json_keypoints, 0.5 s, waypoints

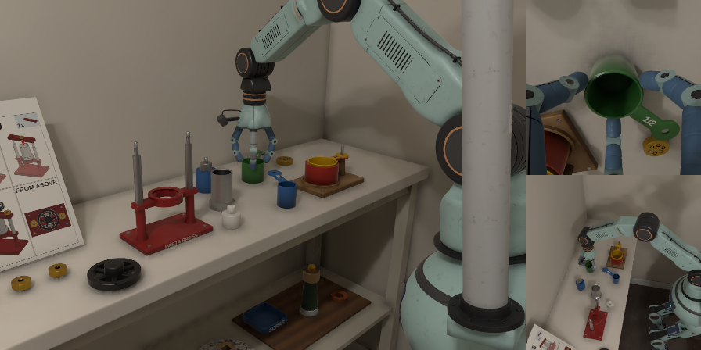R 560 -159 897, 0 -1 -100, 60 -80 1, 59, tips 0 -37 147, 33 19 147, -32 19 147. Base. Camera -201 809 1295, 57 -75 -34, -79 -61 3
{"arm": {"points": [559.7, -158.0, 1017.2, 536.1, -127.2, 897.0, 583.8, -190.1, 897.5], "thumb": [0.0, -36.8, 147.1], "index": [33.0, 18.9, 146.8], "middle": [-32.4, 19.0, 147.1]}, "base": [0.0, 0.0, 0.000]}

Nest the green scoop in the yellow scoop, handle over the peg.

{"arm": {"points": [559.3, -158.1, 1021.4, 541.3, -134.0, 901.2, 578.6, -183.3, 901.7], "thumb": [0.0, -27.7, 144.0], "index": [21.9, 12.7, 143.2], "middle": [-20.2, 11.7, 142.9]}, "base": [-0.5, -0.4, 0.000]}
